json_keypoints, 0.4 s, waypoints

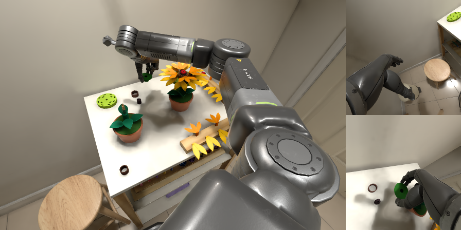R 561 -428 945, 1 -1 -100, 35 -94 1, 48, tips 15 14 124, 24 78 125, 6 77 126, -10 41 64, -21 39 58. L 416 260 1095, 0 -1 -100, -99 17 0, 96, tips 15 12 123, 21 -106 124, 4 -106 125, -13 -107 122, -28 -104 102. Base. Head -47 46. Camera 73 -59 1364, 44 -51 -75, -73 -69 4
{"right": {"points": [560.6, -427.6, 1065.3, 549.5, -396.6, 945.0, 573.3, -460.3, 945.6], "thumb": [15.3, 14.3, 124.5], "index": [23.9, 77.8, 124.9], "middle": [6.0, 76.8, 125.7], "ring": [-10.1, 40.6, 64.4], "little": [-21.1, 39.1, 58.3]}, "left": {"points": [416.0, 260.3, 1214.7, 358.8, 269.2, 1094.6, 473.2, 250.0, 1094.8], "thumb": [15.1, 12.0, 123.1], "index": [21.1, -105.7, 124.2], "middle": [4.0, -106.2, 125.3], "ring": [-12.5, -106.9, 121.5], "little": [-28.1, -104.4, 102.2]}, "base": [0.0, 0.0, 0.000], "head": [-0.815, 0.804]}

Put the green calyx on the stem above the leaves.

{"right": {"points": [488.4, -301.8, 1120.0, 473.1, -272.6, 1000.0, 504.1, -330.9, 1000.0], "thumb": [15.3, 15.5, 124.4], "index": [23.9, 77.6, 124.9], "middle": [6.0, 74.9, 124.7], "ring": [-10.2, 40.7, 63.9], "little": [-20.7, 39.1, 58.5]}, "left": {"points": [415.8, 260.4, 1215.1, 358.8, 269.2, 1095.0, 473.2, 250.0, 1095.3]}, "head": [-0.814, 0.804]}
